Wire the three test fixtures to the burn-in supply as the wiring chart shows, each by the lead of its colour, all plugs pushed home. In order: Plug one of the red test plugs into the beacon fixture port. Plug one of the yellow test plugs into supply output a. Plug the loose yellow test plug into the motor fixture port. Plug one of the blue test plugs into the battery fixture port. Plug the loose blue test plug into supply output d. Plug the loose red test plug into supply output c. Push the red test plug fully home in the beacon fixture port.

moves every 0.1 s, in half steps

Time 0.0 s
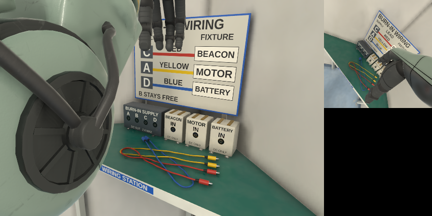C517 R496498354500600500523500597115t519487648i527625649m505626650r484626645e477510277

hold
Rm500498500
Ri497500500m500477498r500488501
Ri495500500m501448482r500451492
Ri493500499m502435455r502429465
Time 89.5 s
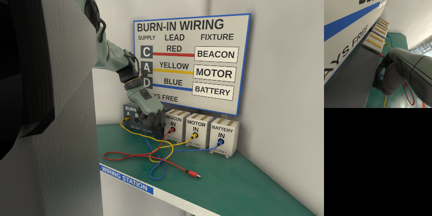C517 R491573424497598517577514437000t522543628i525565631m508554575r486552567e457488349

R507498511
R508498513
R508498513
R508498513
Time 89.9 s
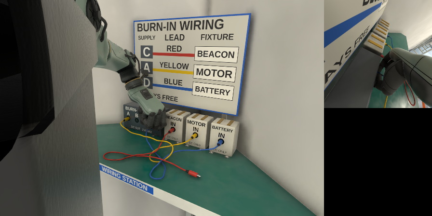C517 R492573425497598517577514437000t521543628i525565631m508554575r486552567e457487351

R508498513
hold
hold
R502498505
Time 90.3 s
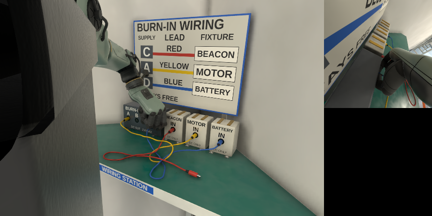C517 R492573426497598517576514437000t521543628i525565631m508554575r486552567e457487351

R498498499
hold
Rt504521488i504479485
Rt504517491i504482488
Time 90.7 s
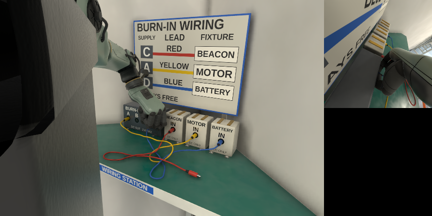C517 R492573426497598517576514437000t521543628i525565631m508554575r486552567e457487350

hold
Rt502511495i502488493m500500499
Rt501504499i501495498m500500499
R502500501t500499500i501500500m500500501
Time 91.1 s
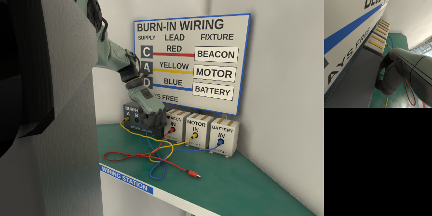C517 R492573426497598518576514437000t521543629i525566632m508554575r486552567e457487350

R501502503m500500501
Ri500501499
R500500500t500499499
R498498495t500497500i499503500
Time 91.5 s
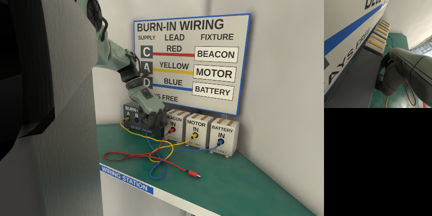C517 R492573426497598518576514437001t521541629i525568631m508554576r486552567e457487350

R494488487t501493500i499508499m500499504r500498504
R489480477t501492501i499512499m500499507r500498506
R481474464t501495500i499508499m500500507r500499506
R479470452501502498500t501500500i499503500m500500507r500499507
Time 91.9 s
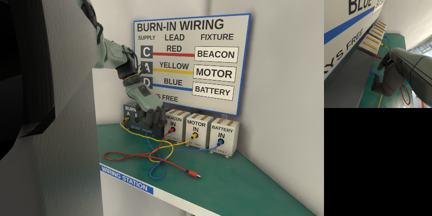C517 R490569421497598518576514437013t522533629i524578630m508553582r486550572e455490343

R497474431505520491500m500500507r500499506
R521482412508542484500t500502500i500499500r500498505
R543494398507556481500m499500504r500499503
R557502393500564481500
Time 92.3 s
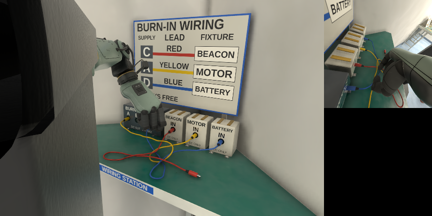C517 R494564403512597522558511419011t522535629i523577631m508553589r486549579e454496329

R566512394494568487500r500500501
R569522397491570495500
R569532402489568502500
R567538407488564509500
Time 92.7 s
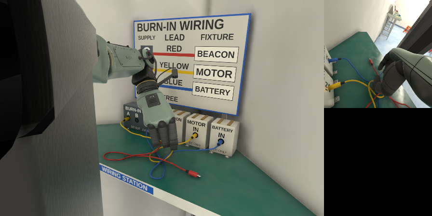C517 R509568380524597507511504401010t522536629i523577631m507553590r486549579e459496327

R552536427492548512500
R532528452494530511500
R514514478495516507500
R504502495
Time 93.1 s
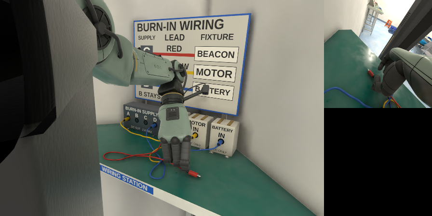C517 R517575368517599497485500401010t522536629i523577631m507553590r486549580e466494330

R498500499
hold
R503502499501502498500
R511508498501510498500
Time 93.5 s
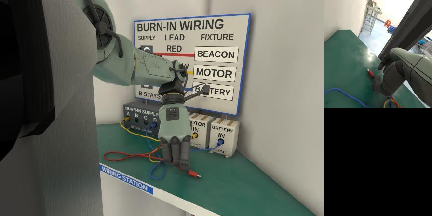C517 R517575368517598497484500401010t522536629i523577631m507553590r486549580e467494330

R518516496500516500500
R516522497500516500500
R509524499500512500500
R502522501
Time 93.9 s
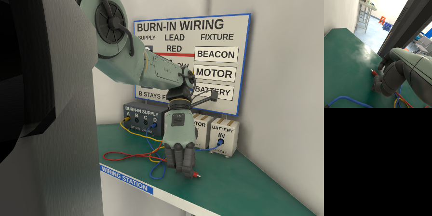C517 R520579367517598495473499404010t522536629i523577631m507553590r486549580e471492334

R500518500
R500512500
R500508500
hold
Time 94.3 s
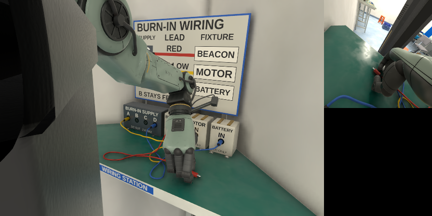C517 R520583367517598495473499404010t522536628i523577631m507553590r486549580e472491336

R500502500
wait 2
R501502498t500502500i500497500
R501504498t500504500i500495500
R499504497
Ri501495500
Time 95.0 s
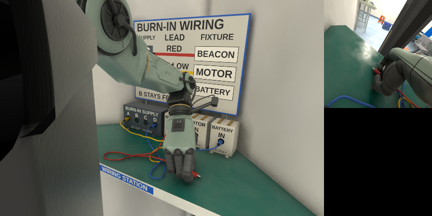C517 R520583367517598495473500404006t522538628i524574630m507553590r486549580e472491336

Ri501495500
Ri501495500
Rt500502500i500495500
Rt500503500i500498500
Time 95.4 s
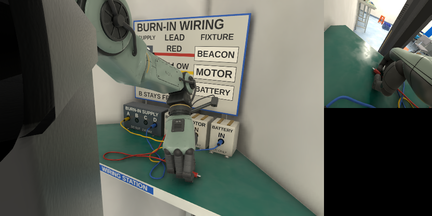C517 R520583367517598495473500404003t522540628i525570631m507553590r486549580e472491336

Rt500502499i500497498
Rt501511495i502489494m500500497r500500497
Rt503518490i504482489m501500496
Rt503520489i504481488r500500496
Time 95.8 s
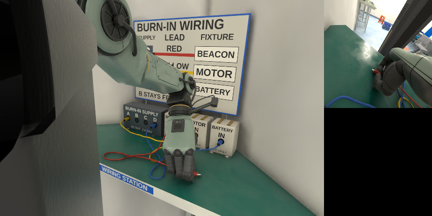C517 R520583367517598495473500404000t522543627i525566629m508553587r486549577e472491336

Rt503521489i504481488m500500496r500500497
Rt503519491i504482490m500500496r500500497
R501498498t502515494i502486493r500500497
R501496498t502511496i502490495m500500496r500501497
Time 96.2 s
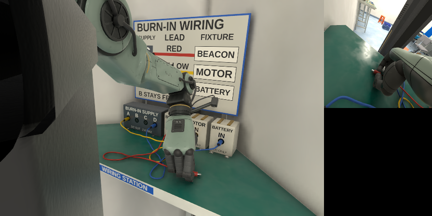C517 R520583367517598495473500404000t522543627i526566630m508553582r486549574e472491336

R500488500t502512495i501489494m500500496r500501497
R500480500t502509496i498492496r500501497
R498474499500492500500t503509496m500500497r500501497
R499470497500484500500i502492495m500501497r500501497
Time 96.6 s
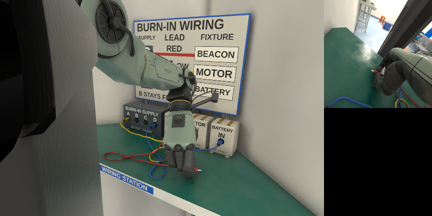C517 R520579367517598495475500403000t521543628i525566631m508553578r486550570e470492333

R500474500500482500500t503510495i502490494
R500480500500480500500t503512494i502488493r500501498
R500490500500486500500t504515492i503486491
Rt503511495i502490494m500501499r500501499
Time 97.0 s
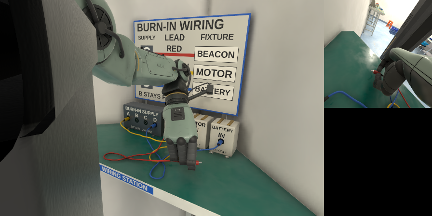C517 R520574367517598498488500401000t522543628i525566630m508554576r486551567e467494329

R500500500t503509496i502492495
Rt502509496
R497498503501498498500
R481486519498488493500
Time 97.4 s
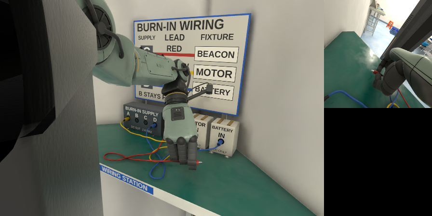C517 R520574367518598498489500401000t522543628i525566630m508555575r486552567e466494329

R461474539496476488500
R442468560497462486500
R429468574496452488500t503512494i502489493m500499501
R420472582495448490500t503515492i502486491
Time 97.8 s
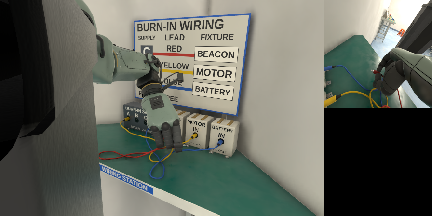C517 R508567380527596501516497401000t522543628i526566630m508555575r486552567e459495329

R416478587496446494500t503517491i502484490
R414484590494444498500t503519489i502482488
R416488591494442500500t504521488i502481487
R416492591490442503500
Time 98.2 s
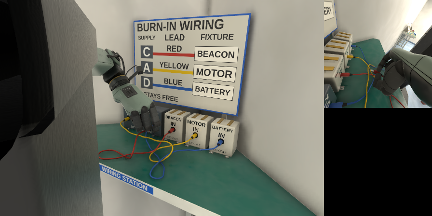C517 R490563400528595509555491417000t522543627i525566630m508554576r486552567e451494334

R417494589487444506500i504481487
R433498574488456509500
R455500550488470509500
R476502525494484506500
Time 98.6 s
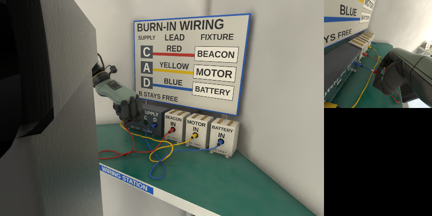C517 R474563415521597507580487441000t522544627i525566630m508554576r486552567e446491343

Rt504520489
R500500500t504517491i504483489m500500499
Rt503513493i503487492m500501498
Rt503509496i502491495r500501499
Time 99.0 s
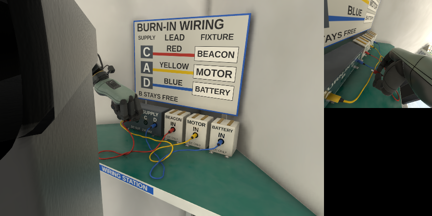C517 R473563416520598507581488443000t522543627i525566630m508554575r486552567e445490344

R500508500t503508496i502492495e502508501
R502524501t502508496m500500501e501522503
R502536501r500499501e501534503
R500540500e499540502
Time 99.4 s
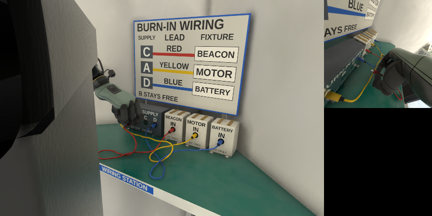C517 R474568416520598507581488443000t523543628i525566630m508555575r486552566e445494344

R500536500e500540500
R500522500e501528498
hold
hold
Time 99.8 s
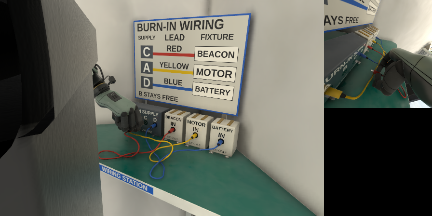C517 R474573417520598508581488443000t523543628i525566630m508555575r486552567e445500343

hold
hold
hold
R510500519
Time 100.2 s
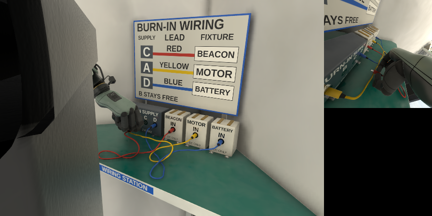C517 R474573417520598507581488443000t523543628i525567630m508555575r486552567e445500344

R523500538497500501500
R530498547t502510495i501490494
R529500544t503512494i502488493
R521500535t503515493i503486492
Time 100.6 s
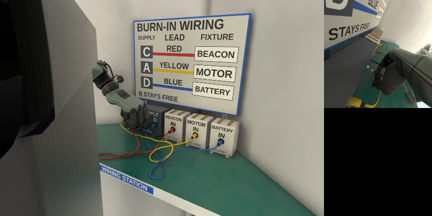C517 R480573427519598506581487443000t523543628i526566630m508555575r486552567e447495354

R513498524t503517491i503484490
R509498516t503519490i503482488
R509500512t502515492i503486491
R506500508t502511495i502489494m500500499r500501499
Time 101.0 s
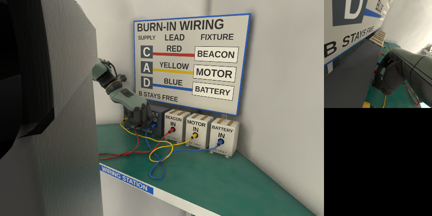C517 R482573430519598506581488443000t523543628i525567630m508555575r486552567e448491360

Rt501508496i501491495
Rt502511495i502489493
Rt503513494i503487492m500500501r500500501
Rt503512494i503488492m500500501r500499500
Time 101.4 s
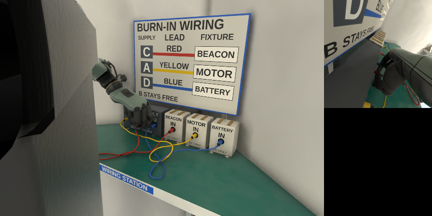C517 R482573430519598506582488443000t523543628i526567631m508555575r486552567e448491360

R502500505t502510495i501490494
R506500508t502512494i500488492
R504498512t502514493i499485491r500500501
R505500510t504517491i503484489
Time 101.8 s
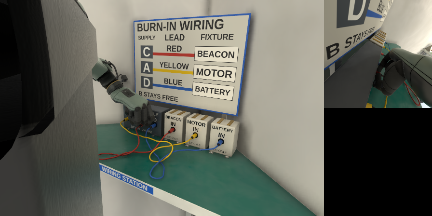C517 R483573431519598506581487443000t522543628i526567631m508555575r486552567e448491361

R507500511t504519490i503482488
R507498515t504520488i502480485
Rt505520488
R507498515i504480486
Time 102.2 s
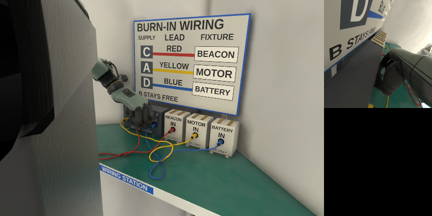C517 R483573431520598506581487443000t521544627i525567630m508555575r486552567e448490362

Ri504480486
R504500508
R500500500
R498500495
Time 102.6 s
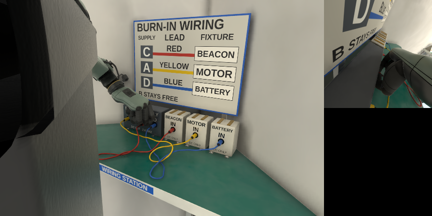C517 R483573432520598507582488443000t522544627i525566630m508555575r486552567e448490362

R498500495
hold
hold
R498500499t502511495i502489494
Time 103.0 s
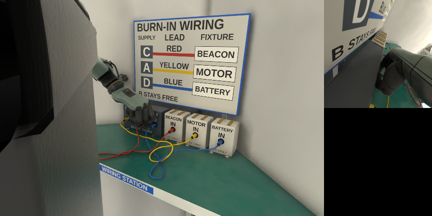C517 R483573432519598506582488444000t523544628i525566630m508555575r486552567e448490362

R499502502t499500500i500499500
Rt500499500i500501500
R499500502t500499500
R498500499t501499500
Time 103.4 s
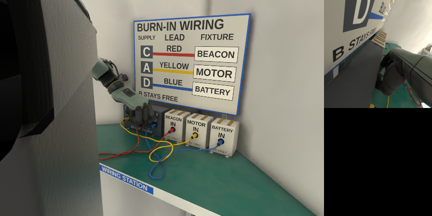C517 R483573432519598506581488443000t522542628i524568631m508555575r486552567e448489362

R497496497t501498500i500501500
R494486492t500495500i499504499
R491476484
R483472471t500498500i500505499m500499504r500499503
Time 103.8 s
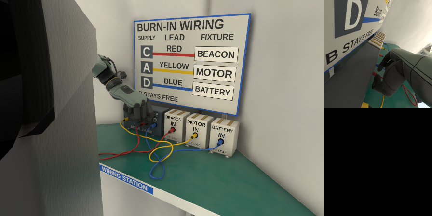C517 R481569429519598506582488443006t522538628i524572630m508555575r486552567e448492358

R481470459t500500501i500503501m500499507r500497507
R499476451502500505500t500501501r500497508
R522484444505500510500m500500507r500498508
R546492436508500513500m500500507r500499506
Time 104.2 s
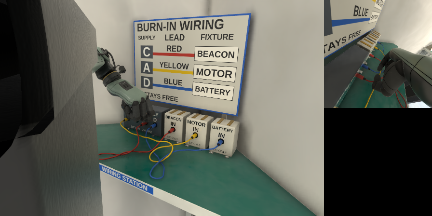C517 R482564418514599510582494443006t522539629i524574631m508553584r486548577e449500344

R562494433509502516500m500499506
R570498434510502519500m500499504r500500502
R572504436510500519500
R557506448508500513500
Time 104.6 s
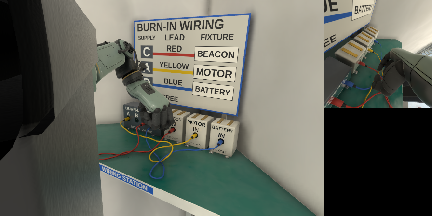C517 R497564404499598517582511443006t522539629i524574631m508552589r486548580e454506325

R536506466506500508500
R519506483
hold
R500500500
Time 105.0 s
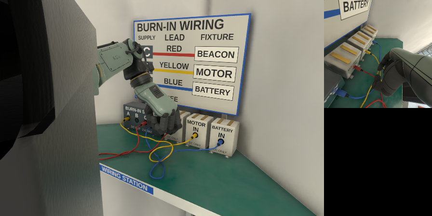C517 R500565401497598519581514444006t522539629i524574631m508552589r486548580e455507320

hold
R499500502
R512504519
R526510541
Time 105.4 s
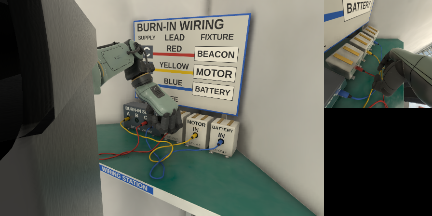C517 R502566404497598519581513443006t522539629i524574631m508552589r486548580e455507322

R530516551502502501500
R529520551
R521520537
R513520524
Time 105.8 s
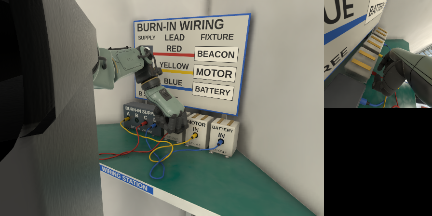C517 R508570414497598520581514443006t522539629i524574631m508552589r486548580e459504333

R506518513
R502514507
R501508504
hold
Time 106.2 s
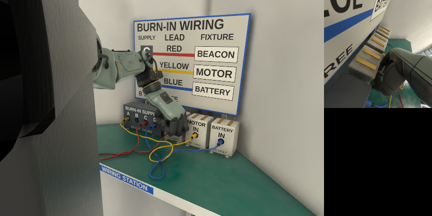C517 R508573415497598520581514443006t522539629i524574631m508552589r486548580e460503336

hold
Ri500498500
Rt500504500i500495500
Ri500495500
Rt500504500i501494500
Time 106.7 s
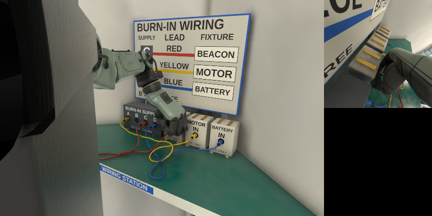C517 R508573415497598520581514443001t522541629i524570631m508552589r486548580e460503336

Rt500498500i501494500
Rt500499500i500499500
Rt501506497i501494496m500500499r500500499
Rt502517491i503487490m500500496r500500497
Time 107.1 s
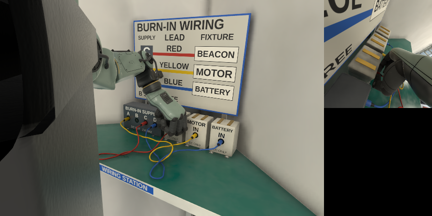C517 R508573415497598520581514443000t523542628i525567630m508552589r486548579e460503336

Rt503524486i504480485r500500496
R500500500t503521488i503481487m500500496
Rt503521488i501479487m500500496r500500497
Rm500500496r500500497
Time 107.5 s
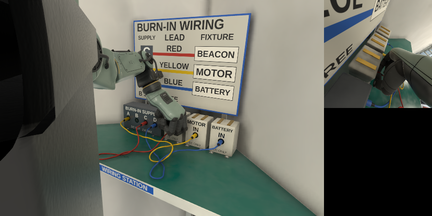C517 R508573415497598520581514443000t522544627i525566630m508552583r486548575e460503336

Rm500500496r500500497
Rm500500496r500501497
Rm500500496r500501497
hold
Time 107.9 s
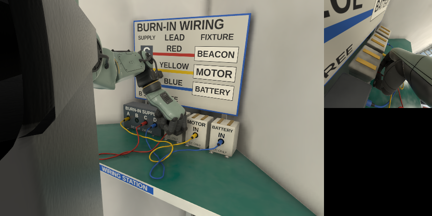C517 R508573415497598520581514443000t522544628i525566630m508552578r486549571e460503336

Rm500501497r500501497
R500500500
R501500503
R504500506m500501499r500502498
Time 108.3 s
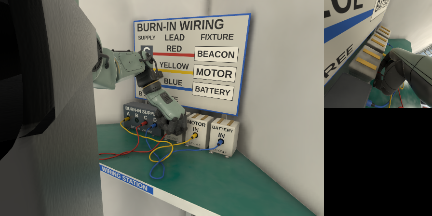C517 R508573415497598520581514443000t522544628i525566630m508553576r486550569e460503336

R506500506
R506500508
R507498511
hold
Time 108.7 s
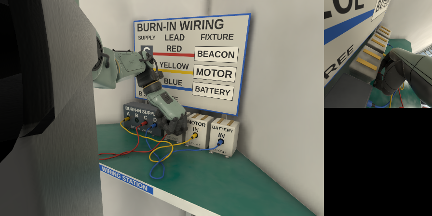C517 R509573416497598520581514443000t521544628i525566630m508554575r486552567e460503337

hold
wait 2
R502498505
R500498500
R498500499
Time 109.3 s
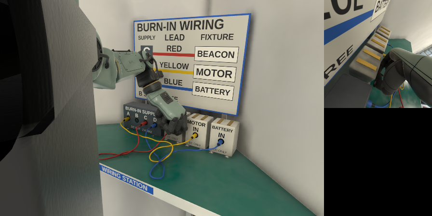C517 R508573416497598520581514443000t521544628i525566630m508554575r486552567e460503336

hold
hold
Rt505518490i504482489
R502500501t502508496i502492496
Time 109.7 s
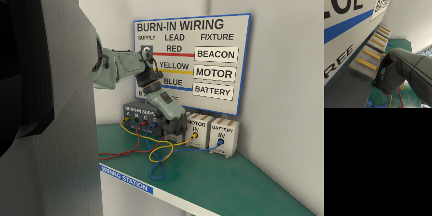C517 R508573416497598520581514443000t522544628i525566631m508554575r486552567e460503336

Rt500499500i500499500
Ri500501500
R500500500t500499500
R497498497i500501499
R494488487t500498499i499502499
